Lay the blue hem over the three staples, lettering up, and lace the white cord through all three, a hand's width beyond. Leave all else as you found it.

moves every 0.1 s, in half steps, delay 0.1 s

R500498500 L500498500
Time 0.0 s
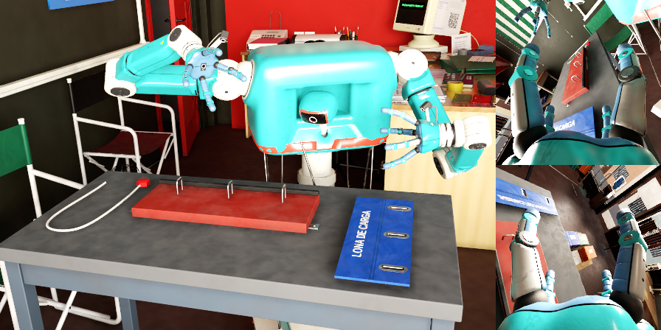C520 R479564567540532414410496456126t500427623i572500623m500572623r428500623e403575653 L584607580401507515515502599126t500573623i573500623m500427623r427500623e646643632

Li502500499r498500499
Li508500496r492500496
R500496503 Li514500492r486500492
Li520500488r480500488
Li516500489r484500489
Li511500492r489500492
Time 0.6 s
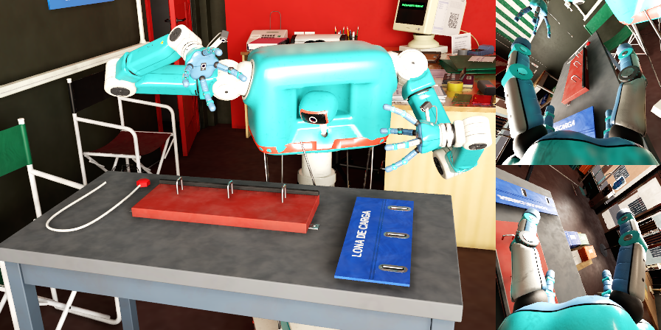C520 R479564568540532414410496456126t500427623i572500623m500572623r428500623e403575653 L584607580401507515515502599126t500573623i589500614m500427623r411500614e646643632

hold
Li503500497r497500497
Rt500501500i499500500m500499500r501500500 Lt500499500m500501500
R503504498499496511500t500509500i491500500m500491500r509500500 L511496501507498492500t500491500m500509500
R508512494497492525500t500512500i488500500m500488500r512500500 L528494500515496480500t500488500m500512500
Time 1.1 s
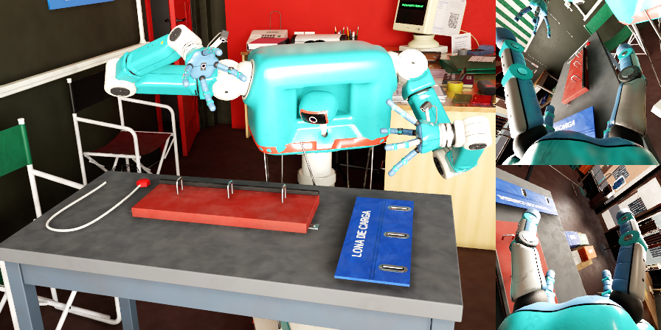C520 R479564567540533415411493455126t500430624i570500624m500570624r430500624e403575652 L584607580401509514514500599126t500570623i594500611m500430623r406500611e648643632

R517522489497484544500t500511500i489500500m500489500r511500500 L553492499528488465500t500489500m500511500
R522532483494476563500t500508499i490500499m500490499r510500499 L576490498541480449500t500492500m500509500
R527538479496470575500t500506500i489500500m500489500r511500500 L588488498549470440500t500494500m500504500
R527540479496466578500t500505500i489500500m500489500r511500500 L594486496551462439500m500504500
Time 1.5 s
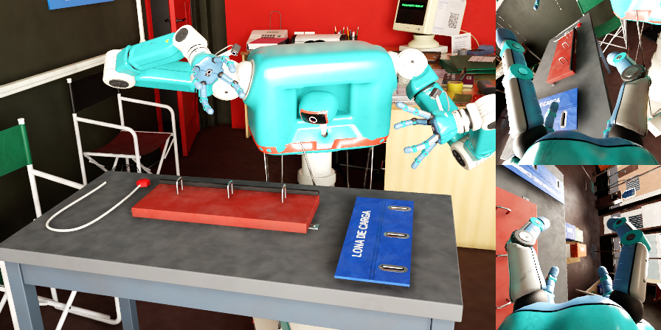C520 R482570564537544418426462445102t500442623i557500623m500557623r443500623e405568649 L597606579406534509500475597104t500558624i593500611m500441623r407500611e659635630

R527540479497460577500t500506500i488500500m500488500r512500500 L596486498547454440500t500497501i502500498m500514500r498500498
R527540479497456574500t500507500i489500500m500489500r511500500 L596486498541448442500t500502500i503500497m500502500r497500497e582402513
R528540478499454572500t500508500i489500500m500489500r511500500 L594488499536440446500t500495500i503500498m500511500r497500498e578396524
R528540478501450571500t500508500i490500500m500490500r510500500 L594488499531434449500t500500499m500495499e568396530
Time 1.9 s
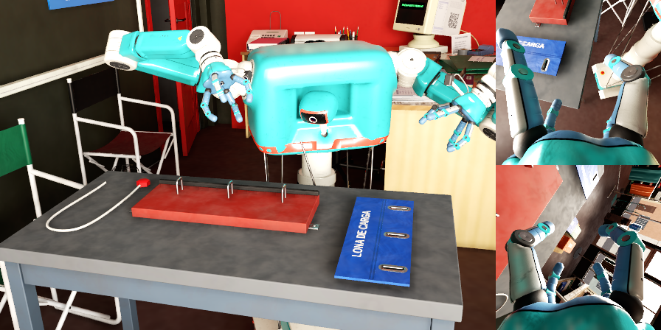C520 R489581559529564429484430430079t500450623i543500623m500543623r457500623e413550637 L620605578433574494445456571093t500556624i593500611m500449624r407500611e683610633

R527540479502446567500t500508500i495500500m500495500r505500500 L594488496525430452500i503500497r497500497e560396539
R527540479506444565500t500508500i496500500m500496500r504500500 L593488498517426453500e547408542
R527540479507442563500t500501499i497500499m500497499r503500499e557456444 L594490499508422455500m500496500
R528540478507440561500t500509498i483500496m500483496r517500496 L594492499502420460500
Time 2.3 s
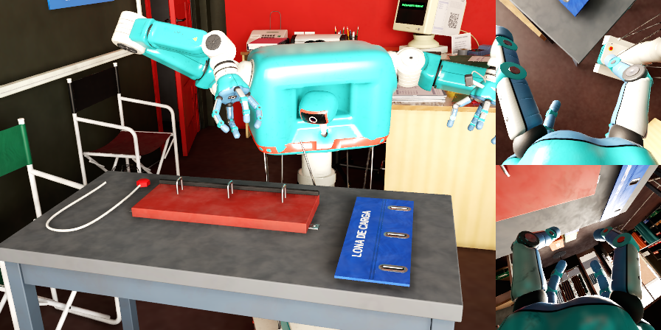C520 R495591554520579442546440435064t500459623i537500623m500537623r463500623e424538625 L642604577471593478406475522097t500555623i596500609m500445623r404500609e693590641

R528540478509436557500t500504500i499500500m500499500r501500500 L593490498493420465500
R527538479511434552500t500504501 L588490498485422468500
R523532481509444544500t500501501 L574492500482436474500
R517526486508456532500 L556494499482452481500
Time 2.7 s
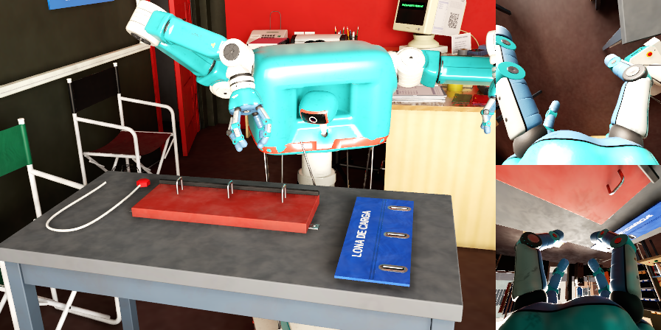C520 R500600550510589455588471462057t500463623i534500623m500534623r466500623e438533615 L662602576509593464405497469098t500556623i596500608m500444623r404500608e696582649

R509514493505472519500 L533496499488472489500
R503502498503488507500
L501496502499498498500
hold
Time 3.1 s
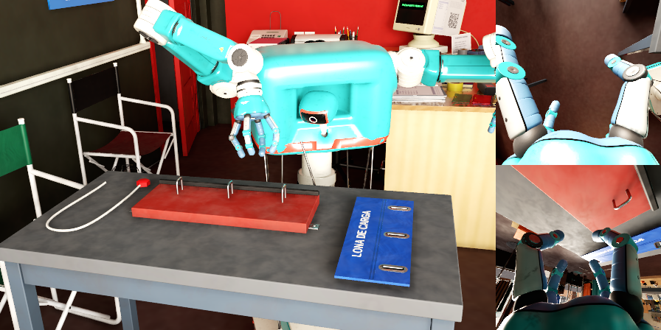C520 R502602548508591459594480473058t500464623i535500623m500535623r465500623e441533612 L666602576519590460410500457098t500556623i596500608m500444623r404500608e697581651

L498498501
R500498503
hold
L500496503
hold
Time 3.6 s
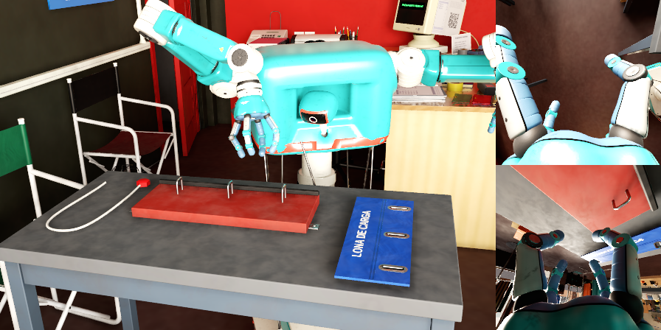C520 R502602549508591459594480473058t500464623i535500623m500535623r465500623e441533612 L666602576519590460410500457098t500556623i596500608m500444623r404500608e697581650

hold
L498498501
B495500495
B482500482
B467501467
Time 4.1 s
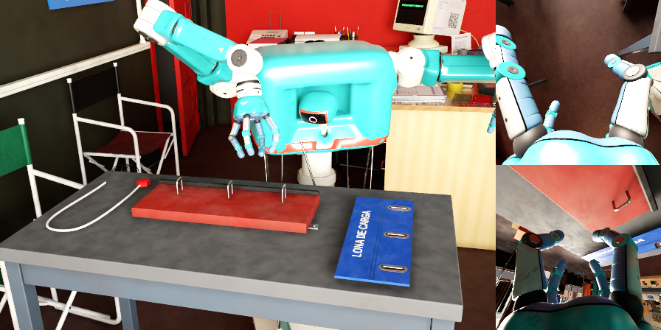C520 R499603552507591459594480471058t500464623i535500623m500535623r465500623e440533617 L664603576518590461409500459098t500556623i596500608m500444623r404500608e696581651

R497492512 L496490511 B458500458
R498494507 B458499456
B466498458
B481498469
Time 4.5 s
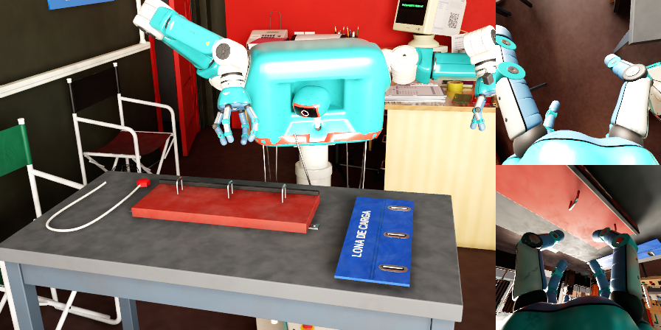C520 R487602575503591458590480463058t500464623i535500623m500535623r465500623e434533645 L653601584514590458405500467098t500556623i596500608m500444623r404500608e692581654

B494498477
L502502496 B499498477
L502500499 B499498469
B499497458
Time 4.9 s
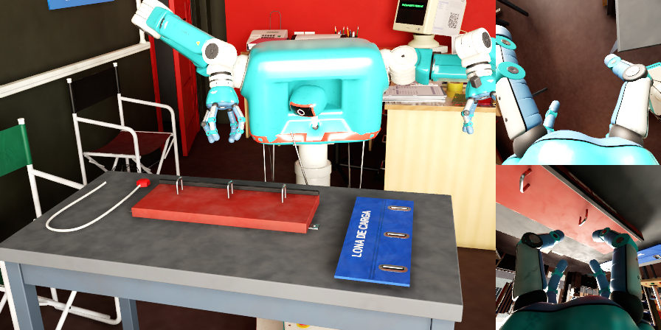C520 R479602581500591458587480456058t500464623i535500623m500535623r465500623e431533655 L645602577511590458403500474098t500556623i596500608m500444623r404500608e689581645

B500496447
R499500498500502500500 L498498497 B500495437
B500494429
R500496503 B500492426
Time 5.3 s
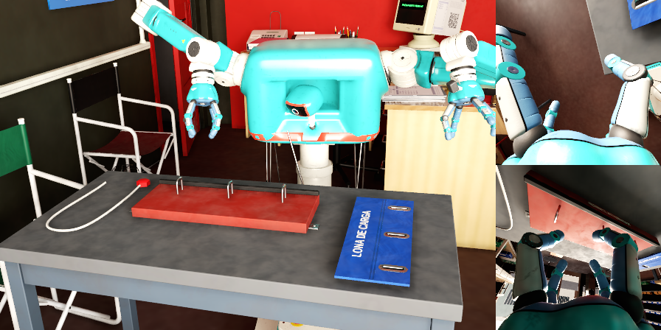C520 R461602595492591459578480440058t500464623i535500623m500535623r465500623e427533676 L624602561503590456400500492098t500556623i596500608m500444623r404500608e680581620

L498498501 B500489429
B499487430
B499485433
B499483440
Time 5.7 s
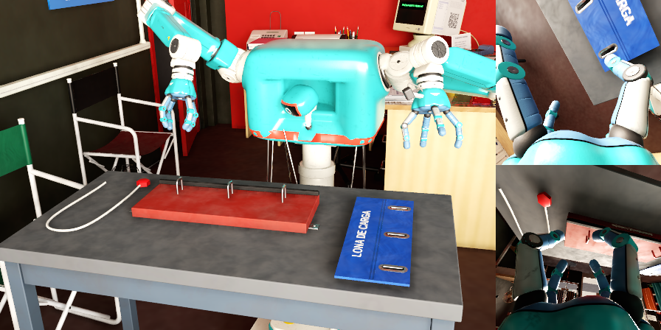C520 R446602612485591461565480427058t500464623i535500623m500535623r465500623e427533695 L600602549495590457401500511098t500556623i596500608m500444623r404500608e667581599

B499481450
B500479461
L504498502 B501478470
R500498500 B502476486
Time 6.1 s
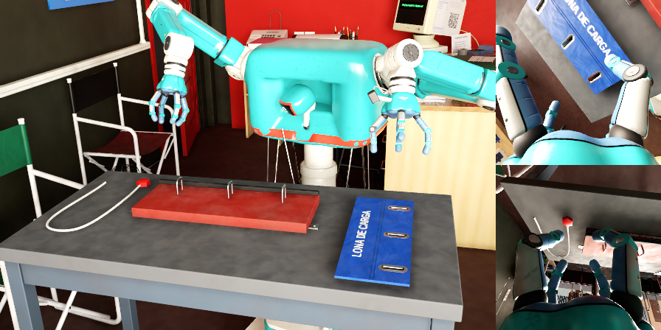C520 R437602627479591464555480419058t500464623i535500623m500535623r465500623e431533715 L580602543489590458403500524098t500556623i596500608m500444623r404500608e652581581

B508476494
R504496502 B522475495
R496500498500498500500 L496498498 B539476509
R494504489 B551478518
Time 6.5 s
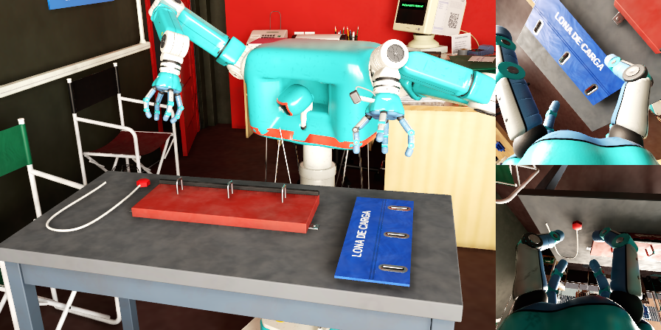C520 R429602628477591464550479416058t500464623i535500623m500535623r465500623e428533715 L568601536487590458405500530098t500556623i596500608m500444623r404500608e641581569

L501502492 B557479517
B558480516
L503494507 B553480517
B544481518
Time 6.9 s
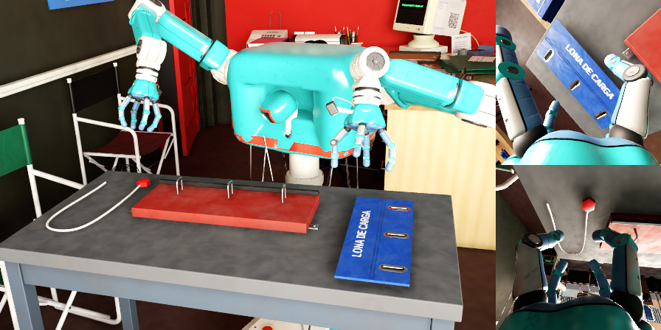C520 R416602611477591465549480415058t500464623i535500623m500535623r465500623e416533699 L553602517486590459405500531098t500556623i596500608m500444623r404500608e628581550

B531481520
hold
hold
hold
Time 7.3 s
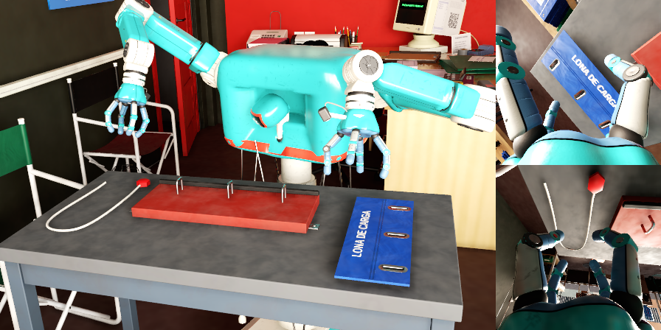C520 R414602602478591464552480417058t500464623i535500623m500535623r465500623e411533690 L555602513488590458404500528098t500556623i596500608m500444623r404500608e627581548

hold
hold
hold
L502496503
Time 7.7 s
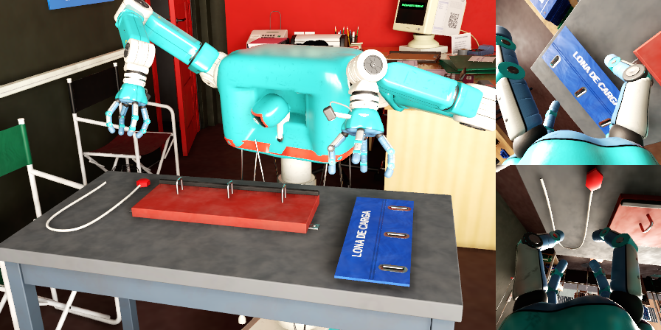C520 R414602601478591464552480417058t500464623i535500623m500535623r465500623e411533689 L555602513488590458404500528098t500556623i596500608m500444623r404500608e627581548

hold
hold
hold
B500500500
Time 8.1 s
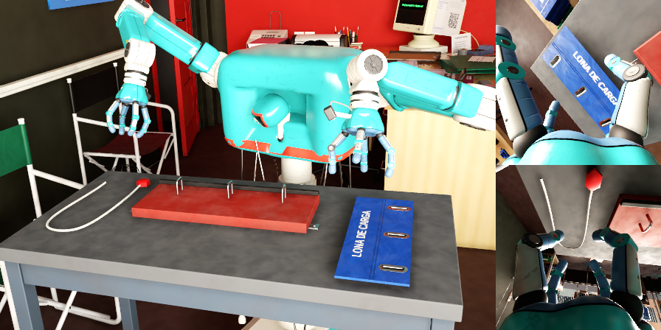C520 R414602601478591464552480417058t500464623i535500623m500535623r465500623e411533689 L554602513488590458404500528098t500556623i596500608m500444623r404500608e627581548

R498496504
R493492511501502502500
R483490511501504502500
R471486515501506502500e502494522
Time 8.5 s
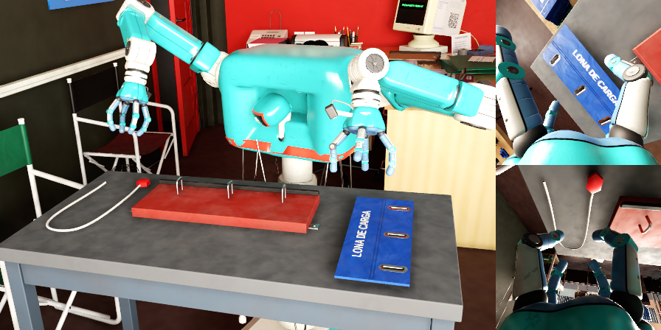C520 R412601603477591465551481416058t500464623i535500623m500535623r465500623e411533691 L555602513488590458404500528098t500556623i596500608m500444623r404500608e628581548

R467480526501506504500e504492527
R463476534501508504500e503494533
R457478539502510503500e503496539
R451476544501512502500e502498544
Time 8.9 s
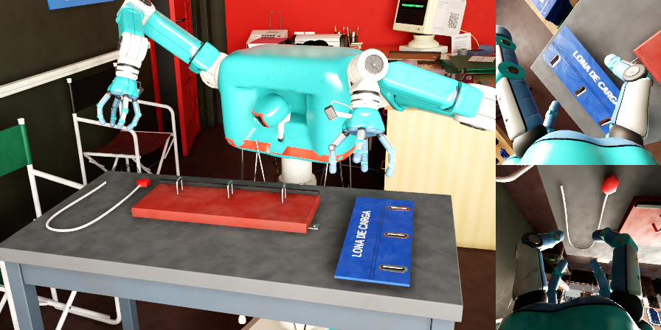C520 R403597609473591467547483413058t500464623i535500623m500535623r465500623e411532698 L555602513488590458404500528098t500556623i596500608m500444623r404500608e627581548

R450476550503512500500e500502548
R451476557502512499500e500506551
R453480560502512496500e500510554
R456486563502510493500e498516555
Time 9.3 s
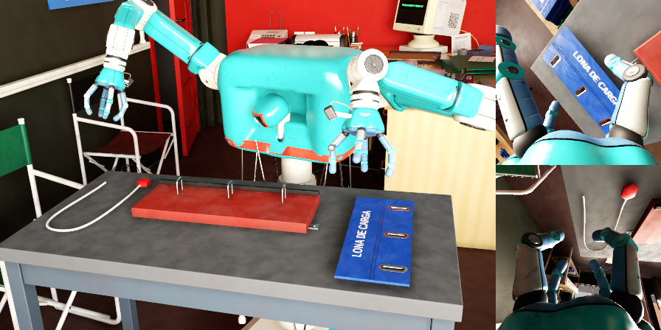C520 R392593621471591471538483409058t500464623i535500623m500535623r465500623e411533709 L555602513488590458404500528098t500556623i596500608m500444623r404500608e627581548

R462492564503508490500e497522554
R468498562502508486500e494530553
R475506558501506482500e492538550
R484516554499500480500e488544546
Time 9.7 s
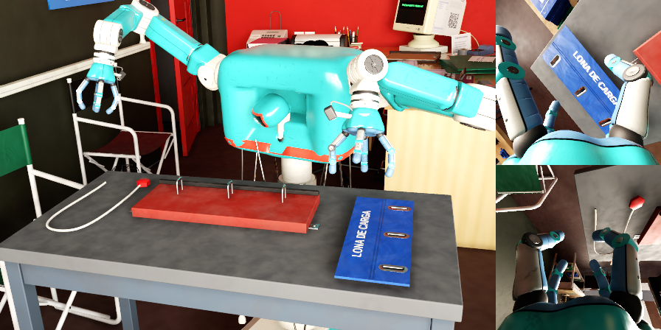C520 R385593635480594473531480407058t500464623i535500623m500535623r465500623e410540721 L555602513488590458404500528098t500556623i596500608m500444623r404500608e627581548

R493522546500496477500e486550540
R502528534500494474500e483552529
R507532522498496476500e479560519
R507532509498500478500e475562510
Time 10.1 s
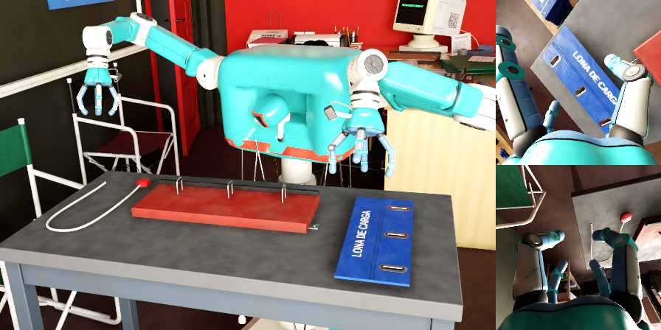C520 R385599643498596472530474408058t500464623i535500623m500535623r465500623e405552728 L555602513488590458404500528098t500556623i596500608m500444623r404500608e627581548

R510534497498504481500e473564498
R516534485499506483500e470564485
R522534477503504485500e469564474
R527530466504500486500e469556461
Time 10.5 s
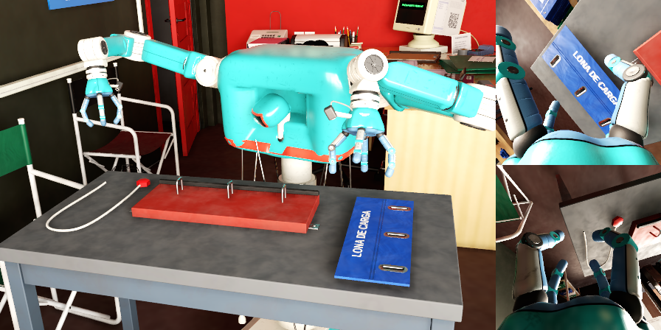C520 R388607640510595471523470407058t500464623i535500623m500535623r465500623e399565725 L555602513488590458404500528098t500556623i596500608m500444623r404500608e627581548

R535528457506496488500e469552448
R539522453508492491500e471542441
R544518452509490495500e474536436
R547514450509488498500e476526432
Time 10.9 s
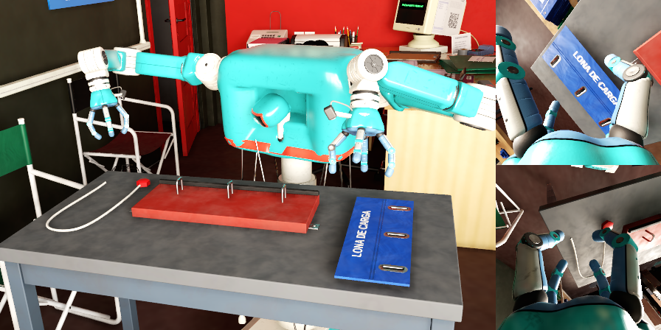C520 R395612631517596477525473407058t500464623i535500623m500535623r465500623e394573716 L554602513488590458404500528098t500556623i596500608m500444623r404500608e627581548

R548510451510488500500e481516428
R548504454511488504500e486508432
R547502457511488507500e491502428 Le500496500
R546498461509486508500e493496431
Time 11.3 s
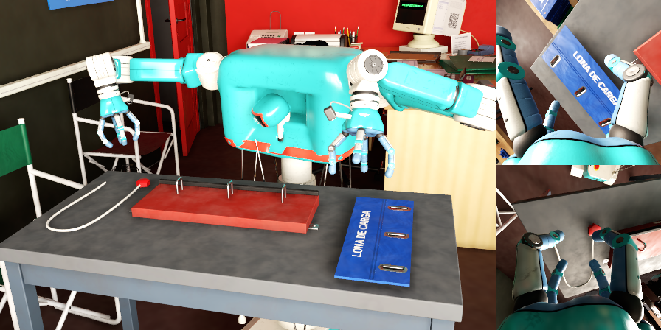C520 R407615620517598487534482408058t500464623i535500623m500535623r465500623e390577697 L554602513488590458404500528098t500556623i596500608m500444623r404500608e627580548

R542496466509488511500e497496436
R536492468509490511500e501486438
R533492474507490512500e503482443
R529494479507490512500e504484451
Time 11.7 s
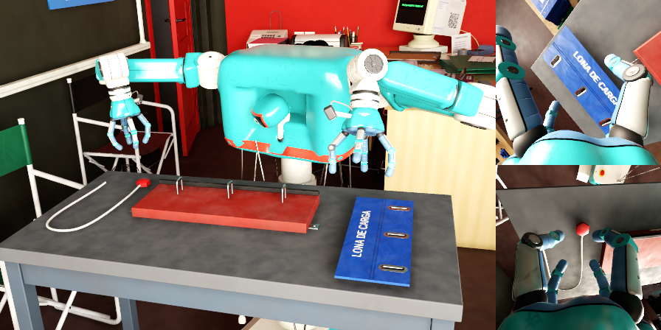C520 R414614613511599494542490410058t500464623i535500623m500535623r465500623e390576687 L555601513488590458404500528098t500556623i596500608m500444623r404500608e627580548

R526494482507492512500e505488455
R520490484504494512500e507484467
R517492489502496509500e506488472
R512494493502496506500e503494482
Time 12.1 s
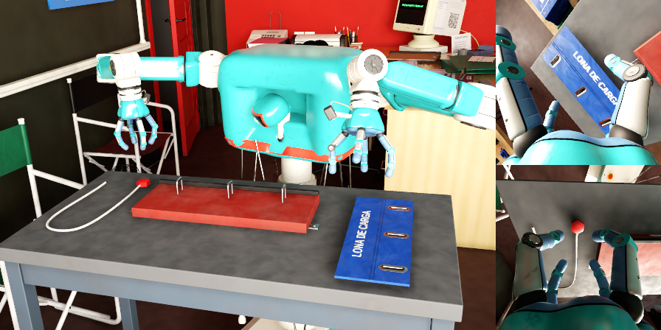C520 R419613609502600499548498412058t500464623i535500623m500535623r465500623e391572676 L555602513488590458404500528098t500556623i596500608m500444623r404500608e627580548

R507496497e503496488
R504496499501498502500
R503496500
hold
